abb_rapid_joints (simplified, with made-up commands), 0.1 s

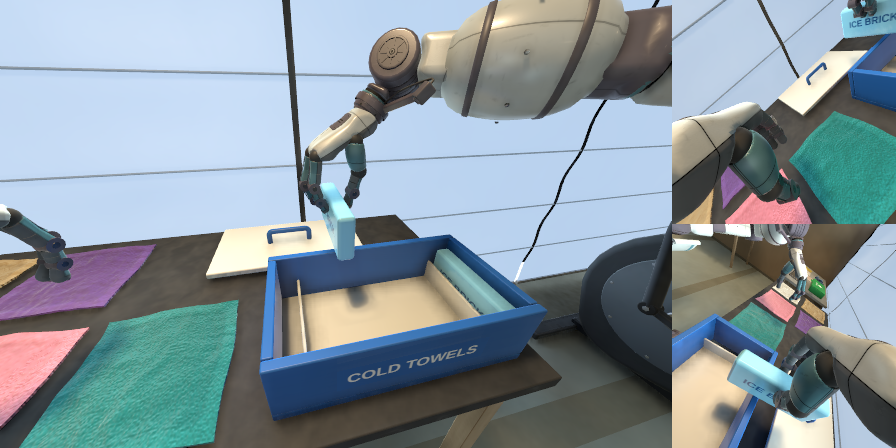R joints -17 134 68 101 139 -64 -46, 683 -100 233, 0 -2 -100, -1 100 -2, 26, tips 21 35 153, 30 81 154, 6 81 154. L joints 136 88 -72 133 90 -77 31, 563 350 192, 0 0 -100, -96 28 0, 70, tips 21 -13 154, 30 -103 155, 6 -103 154. Torso joints 253. Base. Head -11 29. Camera 275 -18 408, 86 -17 -48, -20 -98 0
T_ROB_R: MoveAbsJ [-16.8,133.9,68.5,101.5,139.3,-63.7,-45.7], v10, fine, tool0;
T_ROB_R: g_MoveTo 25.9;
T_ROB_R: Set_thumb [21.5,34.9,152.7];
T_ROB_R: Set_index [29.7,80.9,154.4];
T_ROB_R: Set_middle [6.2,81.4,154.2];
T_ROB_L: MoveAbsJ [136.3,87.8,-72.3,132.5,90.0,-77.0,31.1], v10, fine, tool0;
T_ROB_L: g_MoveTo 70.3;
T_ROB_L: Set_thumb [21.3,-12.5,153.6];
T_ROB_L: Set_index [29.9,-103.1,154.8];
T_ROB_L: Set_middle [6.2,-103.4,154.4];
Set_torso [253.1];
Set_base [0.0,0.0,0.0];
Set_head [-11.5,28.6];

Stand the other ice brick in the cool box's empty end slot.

T_ROB_R: MoveAbsJ [-15.3,134.3,68.5,106.4,139.0,-60.5,-41.6], v300, fine, tool0;
T_ROB_R: g_MoveTo 11.4;
T_ROB_R: Set_thumb [24.6,65.3,142.5];
T_ROB_R: Set_index [28.9,59.6,147.4];
T_ROB_R: Set_middle [6.6,70.2,150.0];
T_ROB_L: MoveAbsJ [136.3,87.8,-72.3,132.6,90.0,-77.0,31.1], v10, fine, tool0;
T_ROB_L: g_MoveTo 71.1;
T_ROB_L: Set_thumb [21.4,-12.2,153.6];
T_ROB_L: Set_index [29.9,-102.5,154.8];
T_ROB_L: Set_middle [6.1,-103.7,154.4];
